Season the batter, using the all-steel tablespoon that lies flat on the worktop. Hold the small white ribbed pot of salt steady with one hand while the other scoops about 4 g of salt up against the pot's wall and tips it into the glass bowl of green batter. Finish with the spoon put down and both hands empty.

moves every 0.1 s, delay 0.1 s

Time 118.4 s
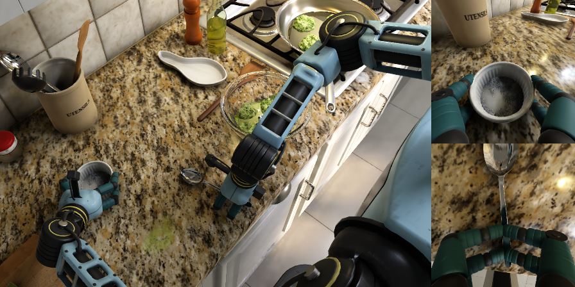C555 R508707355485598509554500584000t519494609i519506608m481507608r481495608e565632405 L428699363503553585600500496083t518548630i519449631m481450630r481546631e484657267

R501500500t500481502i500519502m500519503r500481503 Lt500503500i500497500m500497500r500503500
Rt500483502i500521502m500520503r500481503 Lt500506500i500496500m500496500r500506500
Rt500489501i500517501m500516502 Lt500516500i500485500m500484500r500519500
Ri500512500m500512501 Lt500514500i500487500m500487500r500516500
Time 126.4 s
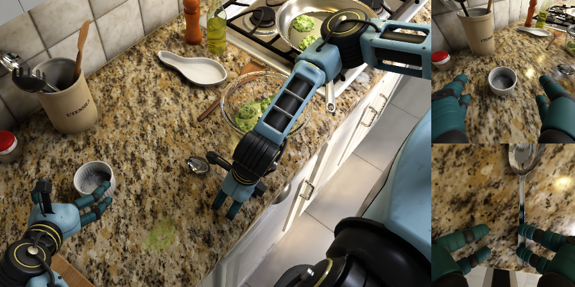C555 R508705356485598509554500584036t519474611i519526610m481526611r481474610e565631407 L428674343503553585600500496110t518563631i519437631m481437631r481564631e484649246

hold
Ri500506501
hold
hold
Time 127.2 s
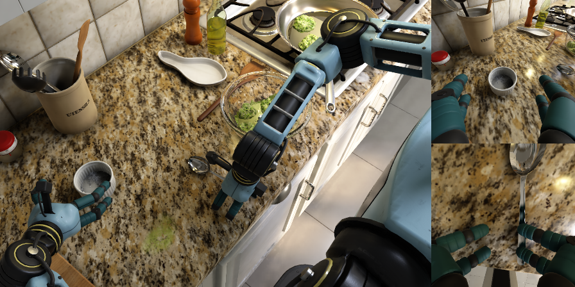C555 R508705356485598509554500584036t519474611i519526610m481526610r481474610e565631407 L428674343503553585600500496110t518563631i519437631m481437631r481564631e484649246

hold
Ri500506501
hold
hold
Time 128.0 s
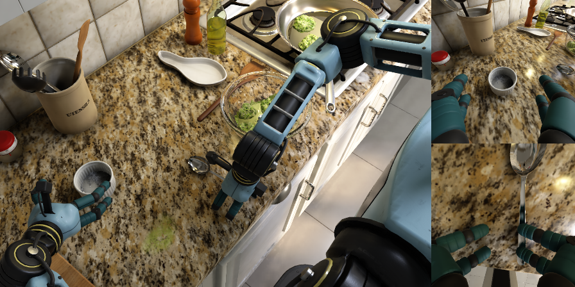C555 R508705356485598509554500584036t519474611i519526611m481526611r481474610e565631407 L428674343503553585600500496110t518563631i519437631m481437631r481564631e484649246

hold
hold
hold
hold
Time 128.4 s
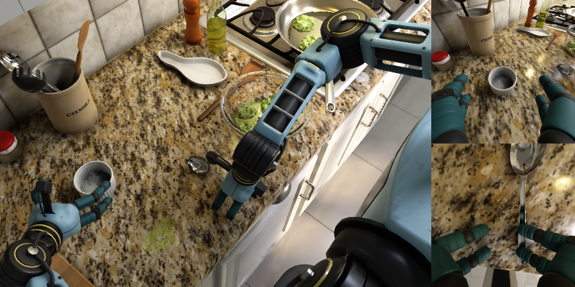C555 R508705356485598509554500584036t519474611i519526611m481526611r481474610e565631407 L428674343503553585600500496110t518563631i519437631m481437631r481564631e484649246

hold
hold
hold
hold
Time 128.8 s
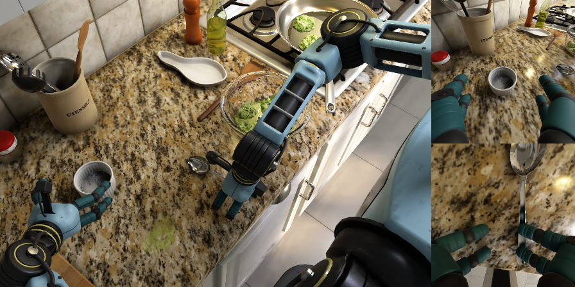C555 R508705356485598509554500584036t519474611i519526611m481526611r481474610e565631407 L428674343503553585600500496110t518563631i519437631m481437631r481564631e484649246

hold
Rm500503499
hold
hold
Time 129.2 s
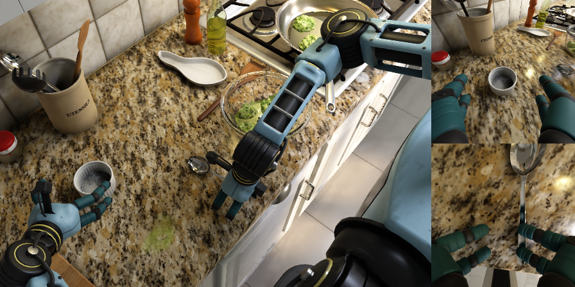C555 R508705356485598509554500584036t519474611i519526611m481526611r481474610e565631407 L428674343503553585600500496110t518563631i519437631m481437631r481564631e484649246

hold
hold
hold
hold
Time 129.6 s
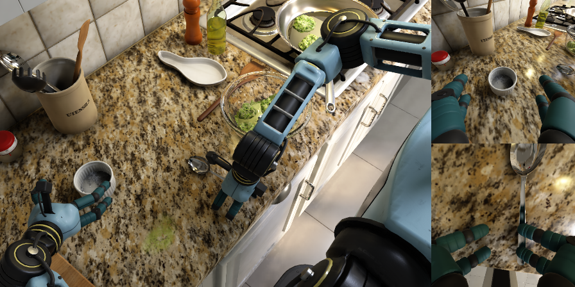C555 R508705356485598509554500584036t519474611i519526611m481526611r481474610e565631407 L428674343503553585600500496110t518563631i519437631m481437631r481564631e484649246

hold
hold
hold
Ri500505500
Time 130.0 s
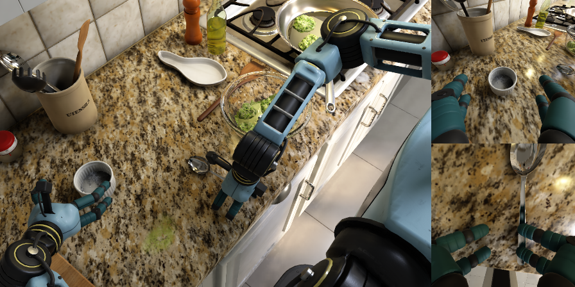C555 R508705356485598509554500584036t519474611i519526611m481526611r481474610e565631407 L428674343503553585600500496110t518563631i519437631m481437631r481564631e484649246

hold
hold
hold
hold
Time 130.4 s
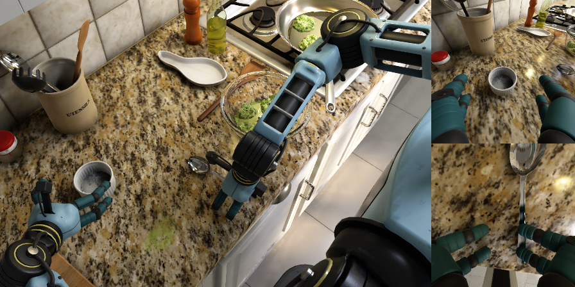C555 R508705356485598509554500584036t519474611i519526610m481526610r481474610e565631407 L428674343503553585600500496110t518563631i519437631m481437631r481564631e484649246

hold
hold
hold
hold
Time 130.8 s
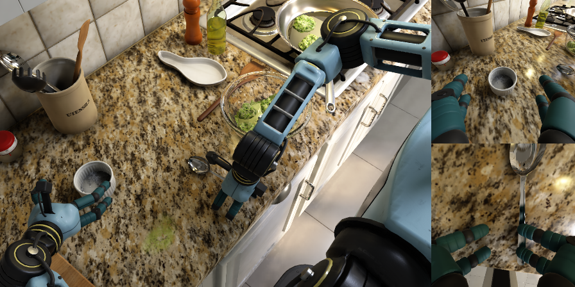C555 R508705356485598509554500584036t519474611i519526610m481526610r481474610e565631407 L428674343503553585600500496110t518563631i519437631m481437631r481564631e484649246

hold
hold
hold
Ri500506501
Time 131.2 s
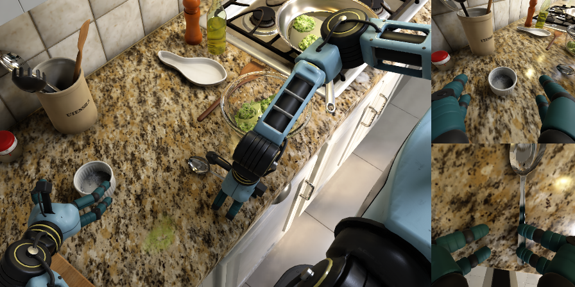C555 R508705356485598509554500584036t519474611i519526610m481526610r481474610e565631407 L428674343503553585600500496110t518563631i519437631m481437631r481564631e484649246

hold
hold
hold
hold
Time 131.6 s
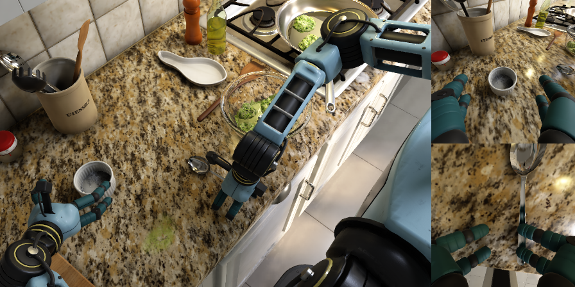C555 R508705356485598509554500584036t519474611i519526610m481526610r481474610e565631407 L428674343503553585600500496110t518563631i519437631m481437631r481564631e484649246

hold
hold
hold
hold
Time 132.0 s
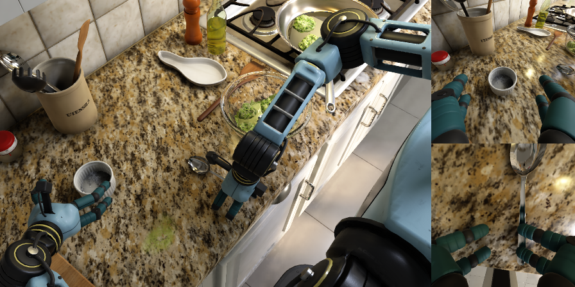C555 R508705356485598509554500584036t519474611i519526610m481526610r481474610e565631407 L428674343503553585600500496110t518563631i519437631m481437631r481564631e484649246

hold
hold
hold
hold
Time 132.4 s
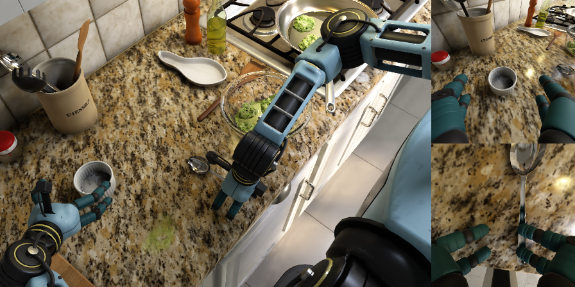C555 R508705356485598509554500584036t519474611i519526610m481526610r481474610e565631407 L428674343503553585600500496110t518563631i519437631m481437631r481564631e484649246

Ri500505501
hold
hold
hold
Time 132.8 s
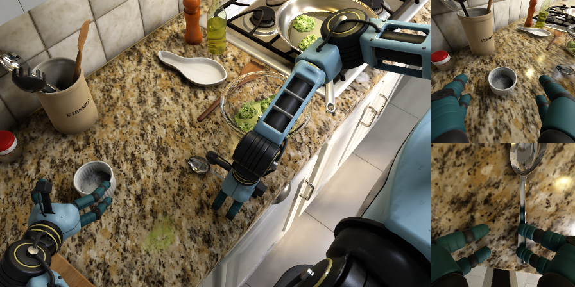C555 R508705356485598509554500584036t519474611i519526611m481526610r481474610e565631407 L428674343503553585600500496110t518563631i519437631m481437631r481564631e484649246

hold
hold
hold
hold
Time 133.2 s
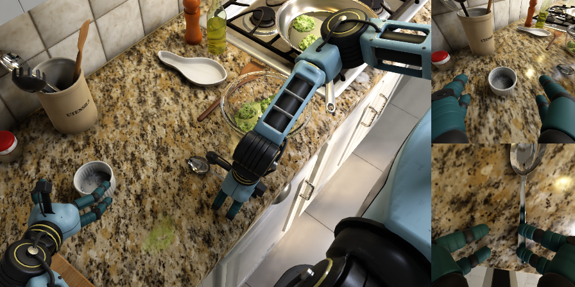C555 R508705356485598509554500584036t519474611i519526611m481526610r481474610e565631407 L428674343503553585600500496110t518563631i519437631m481437631r481564631e484649246

hold
hold
R498500499m500502499 L516501513500506503500
R495500499 L531502527500513505500
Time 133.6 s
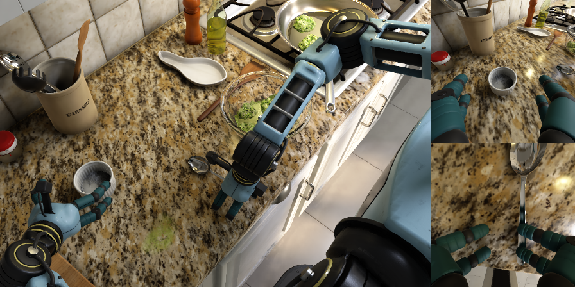C555 R508705356485598509554500584036t519474611i519526611m481526610r481474610e565631406 L428674344504553585600501495110t518563631i519437631m481437631r481564631e484649246

R493500498 L543503539500518507500
R492500498 L547503543500519508500
R492500498 L548504543500520508500
R493501498 L548504543500520508500
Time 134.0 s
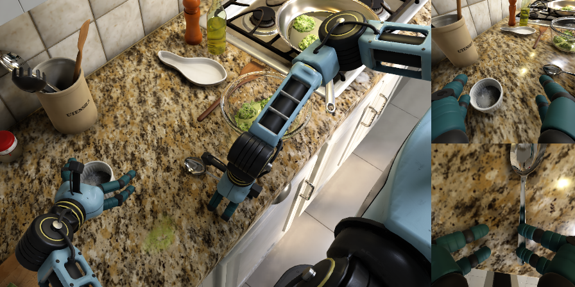C555 R505705356485598509554500584036t519474611i519526611m481526610r481474610e564631404 L443676357517554583596509475110t518563631i519437631m481437631r481564631e483651253

R496501499 L548505542500519507500
R498502499 L546507541500518507500e501511533
R500502500 L541513536500514505500
R501503500 L536518532500509504500
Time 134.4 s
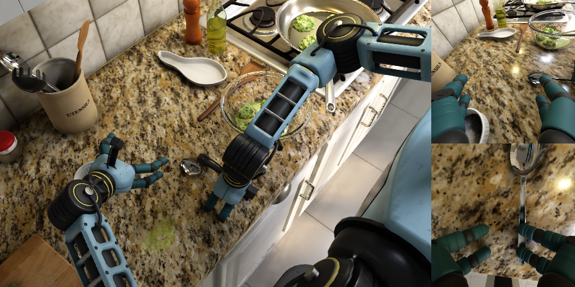C555 R503706355485598509554500584036t519474611i519526611m481526610r481474610e563632403 L457678370529555578588516456110t518563631i519437631m481437631r481564631e483655263

L532524528
L528528524500502501500
L524529521
Ri500505501m500503500 L519528517
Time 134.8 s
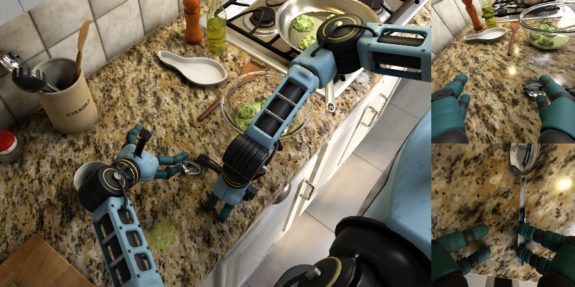C555 R504706355485598509554500584036t519474611i519526610m481526610r481474610e563632403 L467687378531556577586517452110t518563631i519437631m481437631r481564631e486659269

L514524512
L509521507
L505516503
L503512501
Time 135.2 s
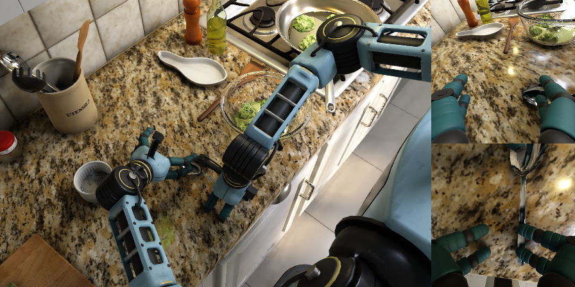C555 R504706355485598509554500584036t519474611i519526610m481526610r481474610e563632403 L470695382531556577586517452110t518563631i519437631m481437631r481564631e488661271

L502509500
L501507500
L501505499
R501501500m500503501
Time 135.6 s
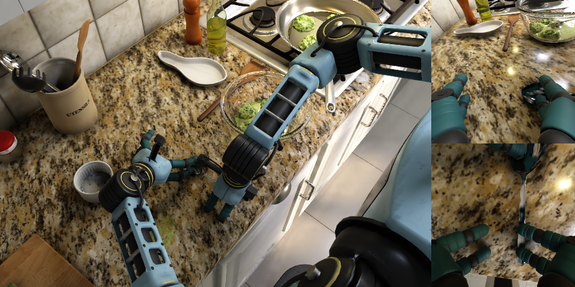C555 R504706355485598509554500584036t519474611i519526610m481526610r481474610e563632403 L470696382532556577586517452110t518563631i519437631m481437631r481563631e489661272

hold
Rm500504501
L501504500
L501504500501500502500
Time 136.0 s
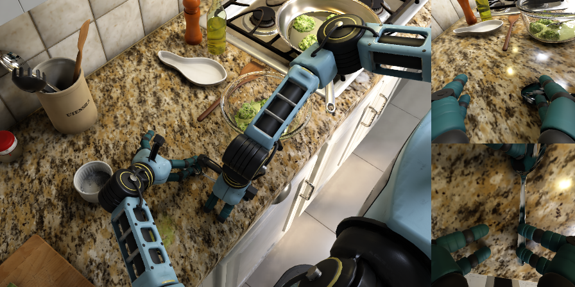C555 R504706355485598509554500584036t519474611i519526610m481526610r481474610e563632403 L470696382532556577587516452110t518563631i519437631m481437631r481563631e489661272

hold
hold
hold
Ri500505501
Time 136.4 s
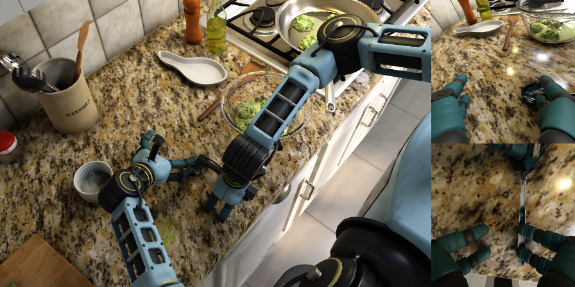C555 R504706355485598509554500584036t519474611i519526610m481526610r481474610e563632403 L470696382532556577587516453110t518563631i519437631m481437631r481563631e489661272

hold
hold
hold
hold
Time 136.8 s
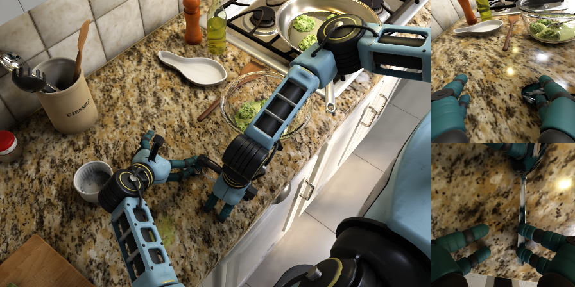C555 R504706355485598509554500584036t519474611i519526610m481526610r481474610e563632403 L470696382532556577587515453110t518563631i519437631m481437631r481563631e489661272

hold
hold
hold
Rm500504501
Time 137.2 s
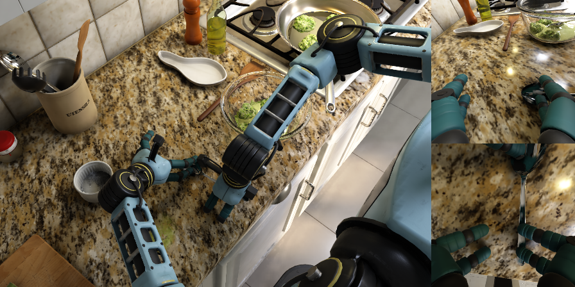C555 R503706355485598509554500584036t519474611i519526610m481526610r481474610e563632403 L470696382532556577587516453110t518563631i519437631m481437631r481563631e489661272

hold
hold
Lr500499500
hold
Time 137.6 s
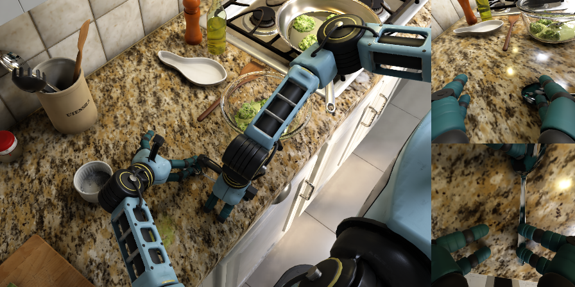C555 R503706355485598509554500584036t519474611i519526611m481526610r481474610e563632403 L470696382532556577587516453110t518563631i519437631m481437631r481563631e489661272

hold
hold
hold
hold
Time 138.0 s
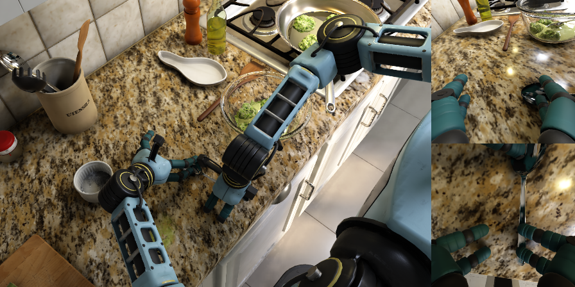C555 R503706355485598509554500584036t519474611i519526611m481526610r481474610e563632403 L470696382532555577587516453110t518563631i519437631m481437631r481563631e489661272

hold
hold
hold
hold
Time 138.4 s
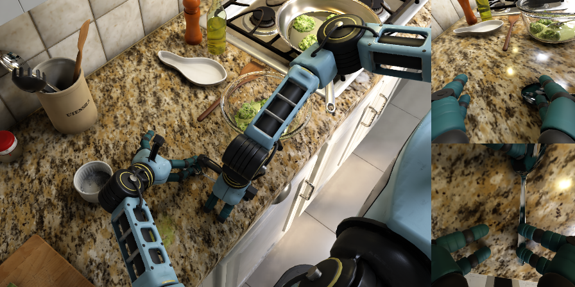C555 R503706355485598509554500584036t519474611i519526611m481526610r481474610e563632403 L470696382532555577587516453110t518563631i519437631m481437631r481563631e489661272

hold
hold
Lr500500501
hold
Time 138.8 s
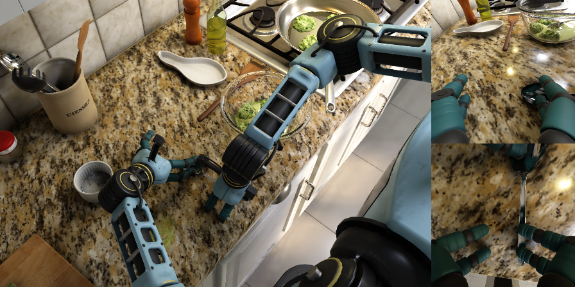C555 R503706355485598509554500584036t519474611i519526611m481526610r481474610e563632403 L470696382532555577587516453110t518563631i519437631m481437631r481563631e489661272

hold
Lr500499501
Ri500504501
hold
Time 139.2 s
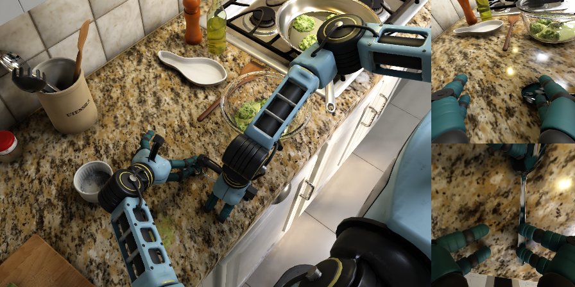C555 R503706355485598509554500584036t519474611i519526611m481526610r481474610e563632403 L470696382532556577587516453110t518563631i519437631m481437631r481563632e489661272

hold
hold
hold
Lr500499500
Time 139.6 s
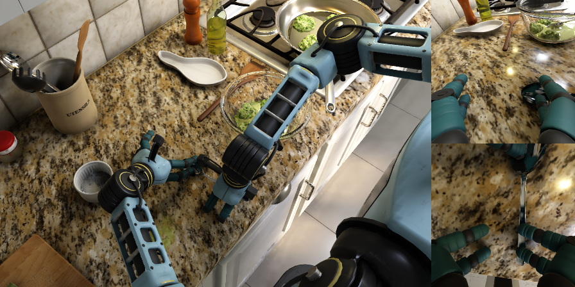C555 R503706355485598509554500584036t519474611i519526611m481526610r481474610e563632403 L470696382532556577587515453110t518563631i519437631m481437631r481563632e489661272

hold
hold
hold
R501501502500505501500i500504500
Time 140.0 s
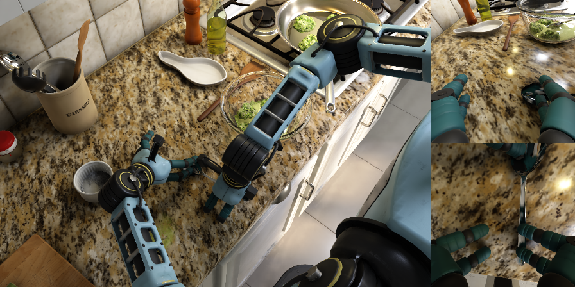C555 R503706355485598509554500584036t519474611i519526611m481526610r481474610e563632403 L470696382532556577587515453110t518563631i519437631m481437631r481563631e489661272

R500501503500510501500
R500501504500514500500m500504501 Lr500499500
R500501504500515500500
R501501504500515500500
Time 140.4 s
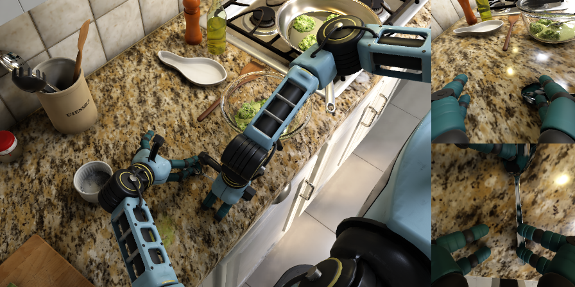C555 R503706356486598511563500577035t519474611i519525610m481527611r481474610e562632403 L470696382532555577587515453110t518563631i519437631m481437631r481563631e489661272

R501502504500516500500i500505502m500503501
R502502504500516500500
R503502503500515500500
R505501501500512500500
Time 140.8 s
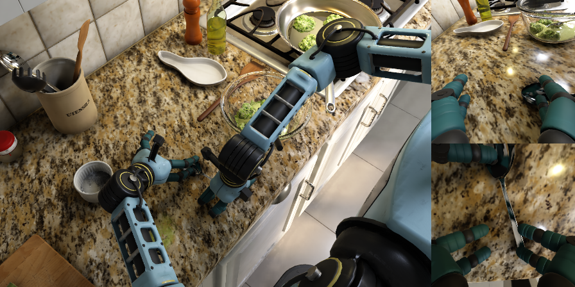C555 R503706358489598513576500565037t519474611i519527611m481526610r481474610e562633402 L470696382532555577587516453110t518563631i519437631m481437631r481563631e489661272

R507501498500508501500i500501499
R510501496i500499499
R512501494
R514501493 Lr500496502
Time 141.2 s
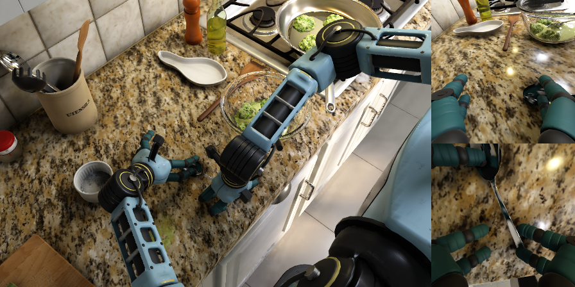C555 R505706357489598514580500560036t519474611i519526611m481525610r481474610e563634402 L470697382532556577587515453110t518563631i519437631m481437631r481568629e489661272

R514501492
R514501492m500505502 Lr500491504
R513501492 Lr500488504
R514501492m500506502 Lr500485505
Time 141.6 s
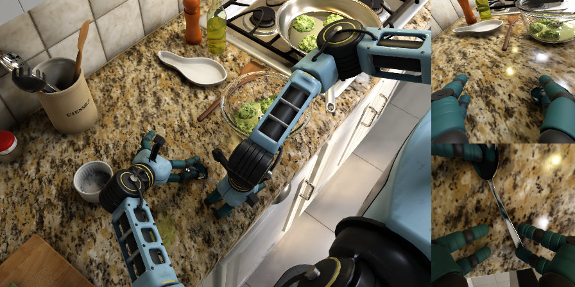C555 R508706355489598514580500560036t519474611i519526611m481525610r481474610e563634403 L471697382532556577587515453110t518563631i519437631m481437631r481573627e489661272

R514501492 Lr500482506
R514500492m500507503 Lr500480507
R513499493 Lr500477508
Lr500475508
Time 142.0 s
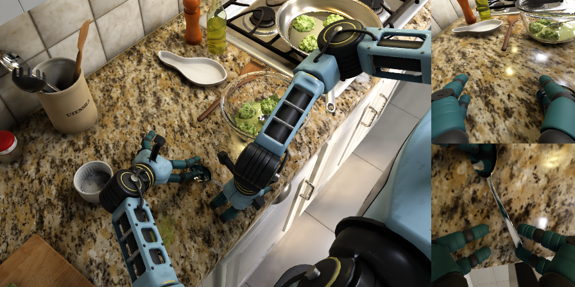C555 R512706353489598514580500560036t519474611i519526611m481526611r481474610e564635403 L471697382532556576587515453110t518563631i519437631m481437631r481571628e489661272

R506500498500501500500m500506502 Lr500475507
Rm500505501 Lr500477506
Ri500499499 Lr500477505
Rm500504501 Lr500477505
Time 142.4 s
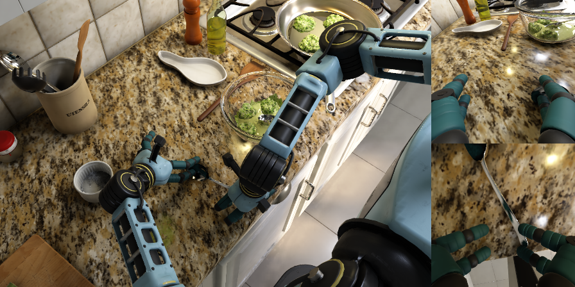C555 R513706352489598514580500560037t519474611i519527611m481527611r481474610e564635403 L471697381533556576587515452110t518563631i519437631m481437631r481565630e489661272

R500500500
Ri500498498m500504501 Lr500478505
Ri500499499m500502500 Lr500486503
Rm500502499 Lr500489502
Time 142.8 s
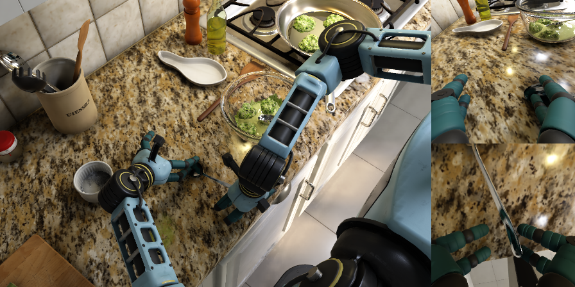C555 R513706352489598514580500560035t519474611i519526610m481528612r481474610e564635403 L471697381532556576586515452110t518563631i519437631m481437631r481555633e489661272

Rm500501499 Lr500491502
Ri500501501m500500499 Lr500493502
Rm500499499 Lr500495502
Lr500496501
